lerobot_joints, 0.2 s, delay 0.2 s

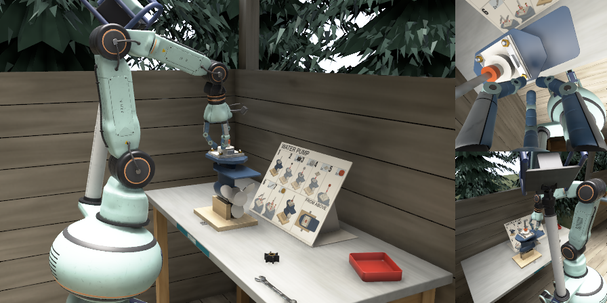R joints -1 -25 124 8 60 145, 290 37 1024, 15 13 -98, -84 -51 -20, 19, tips 0 -18 147, 15 9 147, -15 9 147. Torso joints 141. Base. Camera -430 -1376 1313, 46 87 -20, 88 -47 0
{"j1.pos": -0.9, "j2.pos": -24.6, "j3.pos": 124.3, "j4.pos": 8.4, "j5.pos": 60.1, "j6.pos": 145.4, "grip.pos": 13, "thumb_x.pos": 0.0, "thumb_y.pos": -17.6, "thumb_z.pos": 146.7, "index_x.pos": 15.0, "index_y.pos": 8.9, "index_z.pos": 146.8, "middle_x.pos": -15.0, "middle_y.pos": 8.9, "middle_z.pos": 146.8, "t1.pos": 140.5, "forward.pos": 0.0, "left.pos": 0.0, "turn_left.pos": 0.0}

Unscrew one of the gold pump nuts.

{"j1.pos": -1.6, "j2.pos": -24.7, "j3.pos": 124.5, "j4.pos": 8.5, "j5.pos": 59.7, "j6.pos": 149.8, "grip.pos": 14, "thumb_x.pos": 0.0, "thumb_y.pos": -17.8, "thumb_z.pos": 146.1, "index_x.pos": 15.8, "index_y.pos": 9.1, "index_z.pos": 146.4, "middle_x.pos": -15.8, "middle_y.pos": 9.1, "middle_z.pos": 146.4, "t1.pos": 140.5, "forward.pos": 0.1, "left.pos": 0.0, "turn_left.pos": 0.0}
